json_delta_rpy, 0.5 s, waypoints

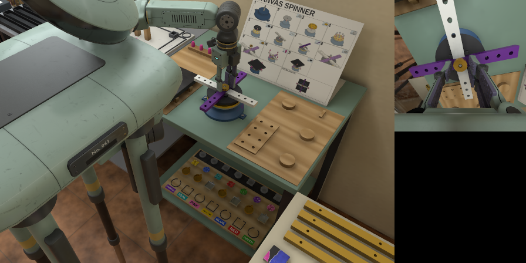R 595 -33 106, 0 0 -100, 97 -23 0, 36. Base. Camera -212 -548 836, 55 44 -71, 61 -79 -1

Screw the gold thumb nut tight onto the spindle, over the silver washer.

{"arm": {"position": {"x": 0.3, "y": 0.0, "z": -0.3}, "rotation": {"roll": 0.0, "pitch": 0.0, "yaw": -0.2}, "grip": 0.15}, "base": {"forward": -0.1, "left": 0.1, "turn_left": 0.0}}
